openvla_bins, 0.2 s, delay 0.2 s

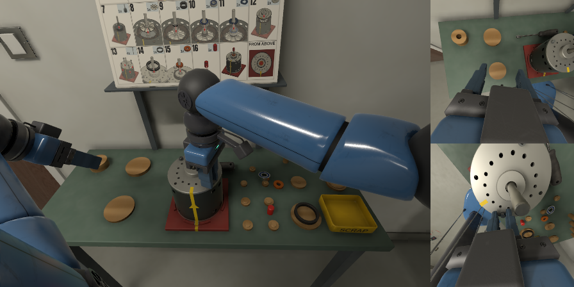R -14 85 482, 5 77 63, 41 -60 69, 18. L -305 35 459, 24 28 93, 94 18 -29, 66. Base. Camera 1314, -5 -77 -64

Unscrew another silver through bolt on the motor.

128 128 128 132 196 184 48 128 128 128 128 128 128 179 128 128 128
